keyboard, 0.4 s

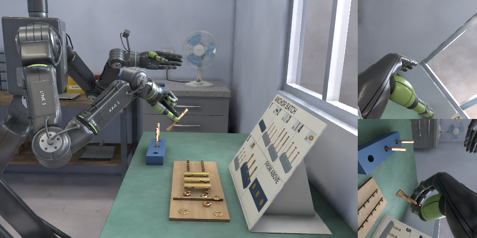R -6 263 1137, 73 68 9, -10 -2 100, 6, tips 15 37 124, 23 58 125, 6 58 125, -10 42 56, -22 42 51. L -24 86 1422, 87 10 -48, -49 5 -87, 96, tips 15 12 123, 21 -106 124, 4 -106 125, -13 -107 122, -28 -104 102. Base. Camera 441, 0 23 97, 100 -2 0

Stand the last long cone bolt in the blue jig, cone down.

R> a33 f24 w26 i1 q2 l16 x6
